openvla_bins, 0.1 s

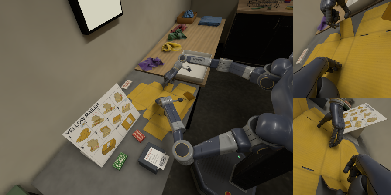R 188 -105 1148, -7 71 71, -78 40 -48, 26, tips 16 18 106, 17 74 108, 6 43 74, -10 40 66, -21 39 60. L 126 78 1043, 7 66 75, 18 73 -66, 96, tips 14 15 121, 21 -106 124, 3 -106 125, -13 -107 122, -28 -104 102. Base. Camera 834, -8 -68 -72

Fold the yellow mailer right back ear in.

119 135 120 128 128 128 55 129 129 128 128 128 128 128 128 128 128 128 128 128 128 128 128 128 128 128 128 128 242 128 128 128 128 128 128 128 128 128 128 128 128 128 128 128 128 128 128
